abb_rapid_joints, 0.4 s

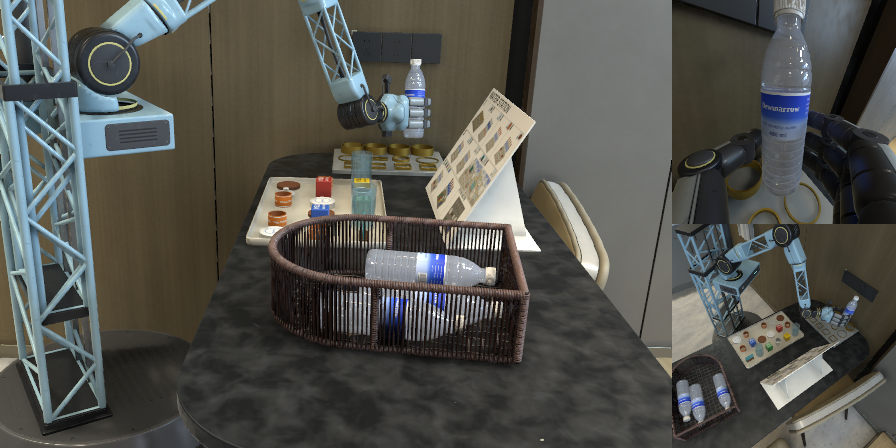R joints 1 52 -11 108 -32 -70 102, 924 -4 149, 92 36 -13, 38 -92 11, 49, tips 0 -38 175, 30 34 178, 0 35 178, -30 35 178. Torso joints 439. Base. Camera -354 -1630 523, 50 80 -33, 85 -53 2
MoveAbsJ [0.8,52.4,-11.1,108.3,-31.9,-69.6,101.9], vmax, fine, tool0;
g_MoveTo 49.4;
Set_thumb [0.0,-38.0,175.1];
Set_index [30.3,34.5,177.8];
Set_middle [0.0,34.6,177.6];
Set_ring [-30.3,34.8,177.7];
Set_torso [438.8];
Set_base [0.0,0.0,0.0];

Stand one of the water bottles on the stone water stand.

MoveAbsJ [5.1,61.1,-6.0,97.9,-36.5,-76.0,106.5], vmax, fine, tool0;
g_MoveTo 34.7;
Set_thumb [0.0,-13.7,168.2];
Set_index [30.3,21.8,174.8];
Set_middle [0.0,21.2,174.7];
Set_ring [-30.3,21.2,174.9];
Set_base [-0.2,0.0,0.0];
